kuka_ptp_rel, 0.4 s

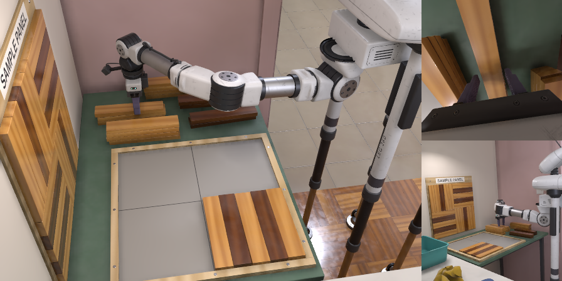R joints -11 98 92 70 -98 -91 -51, 816 -251 55, 0 0 -100, -13 -99 0, 56. Torso joints 537. Base. Camera 904 984 977, -20 -72 -67, -96 27 0

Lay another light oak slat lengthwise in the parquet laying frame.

PTP_REL {A1 -0.24, A2 0.64, A3 -0.61, A4 0.16, A5 -0.38, A6 -0.74, A7 -0.02}
GRIP(35.4)
